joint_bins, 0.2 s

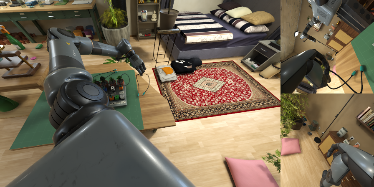R joints 135 94 -131 121 -90 106 -40, 391 -338 298, -1 0 -100, -20 -98 0, 28, tips 17 16 108, 27 77 109, 6 44 75, -13 40 67. L joints 47 92 -82 77 -13 82 35, 471 376 163, 20 -43 -88, 31 88 -36, 0, tips 17 -39 107, 24 -51 109, 6 -45 63, -14 -43 56. Torso joints 617. Base. Head 43 54. Camera 103 50 621, 42 40 -81, 68 -73 0

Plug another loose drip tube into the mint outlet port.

128 128 128 128 128 128 128 74 128 128 128 128 128 128 128 128 128 128 128 128 123 118 125 111 122 114 126 0 128 126 127 128 130 127 128 128 128 128 128 128 128 128 128 128 128 128
